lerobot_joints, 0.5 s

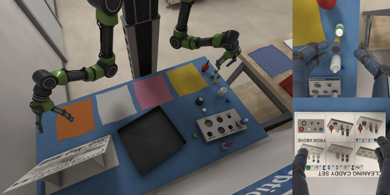R joints 64 12 116 9 -76 -145, 389 -656 1057, 55 0 -83, -8 100 -5, 126, tips 0 -75 146, 12 74 147, -12 74 147. L joints 24 -8 133 -32 -98 -137, 361 409 984, 1 0 -100, 19 98 0, 48, tips 0 33 145, 12 -32 147, -12 -32 147. Torso joints 675. Base. Camera 765 -294 1738, -44 15 -88, 37 93 -3
{"right_j1.pos": 63.9, "right_j2.pos": 11.8, "right_j3.pos": 116.5, "right_j4.pos": 8.6, "right_j5.pos": -76.2, "right_j6.pos": -144.6, "right_grip.pos": 100, "right_thumb_x.pos": 0.0, "right_thumb_y.pos": -74.9, "right_thumb_z.pos": 145.6, "right_index_x.pos": 11.5, "right_index_y.pos": 73.6, "right_index_z.pos": 146.7, "right_middle_x.pos": -11.5, "right_middle_y.pos": 73.6, "right_middle_z.pos": 146.7, "left_j1.pos": 24.3, "left_j2.pos": -7.5, "left_j3.pos": 132.7, "left_j4.pos": -31.9, "left_j5.pos": -97.5, "left_j6.pos": -137.3, "left_grip.pos": 38, "left_thumb_x.pos": 0.0, "left_thumb_y.pos": 32.9, "left_thumb_z.pos": 145.4, "left_index_x.pos": 11.5, "left_index_y.pos": -31.7, "left_index_z.pos": 146.9, "left_middle_x.pos": -11.5, "left_middle_y.pos": -32.2, "left_middle_z.pos": 147.1, "t1.pos": 675.1, "forward.pos": 0.0, "left.pos": 0.0, "turn_left.pos": 0.0}

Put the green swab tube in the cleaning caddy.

{"right_j1.pos": 63.9, "right_j2.pos": 11.9, "right_j3.pos": 116.4, "right_j4.pos": 8.6, "right_j5.pos": -76.2, "right_j6.pos": -144.6, "right_grip.pos": 100, "right_thumb_x.pos": 0.0, "right_thumb_y.pos": -74.8, "right_thumb_z.pos": 145.6, "right_index_x.pos": 11.5, "right_index_y.pos": 73.6, "right_index_z.pos": 146.8, "right_middle_x.pos": -11.5, "right_middle_y.pos": 73.6, "right_middle_z.pos": 146.8, "left_j1.pos": 26.5, "left_j2.pos": -11.8, "left_j3.pos": 132.6, "left_j4.pos": -31.1, "left_j5.pos": -93.2, "left_j6.pos": -136.5, "left_grip.pos": 38, "left_thumb_x.pos": 0.0, "left_thumb_y.pos": 33.1, "left_thumb_z.pos": 145.4, "left_index_x.pos": 11.5, "left_index_y.pos": -31.3, "left_index_z.pos": 146.8, "left_middle_x.pos": -11.5, "left_middle_y.pos": -31.8, "left_middle_z.pos": 147.1, "t1.pos": 675.2, "forward.pos": 0.1, "left.pos": 0.0, "turn_left.pos": 0.0}
